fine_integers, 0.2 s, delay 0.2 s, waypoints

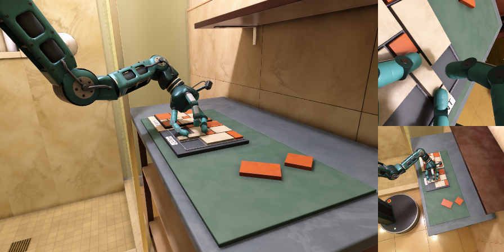R 517 -33 56, -9 -81 -58, -89 -20 41, 38, tips 0 -34 153, 13 7 147, -29 17 152. Base. Camera 212 -599 271, 43 85 -31, 89 -46 -5
51730,-3321,5594,18799,-12275,5179,3822,0,-3386,15256,1287,743,14690,-2902,1676,15248,0,0,0

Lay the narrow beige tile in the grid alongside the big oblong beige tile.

51742,-3326,5513,18798,-12291,5202,6442,0,-4135,15214,3310,1868,15253,-3664,2111,15202,-11,0,0
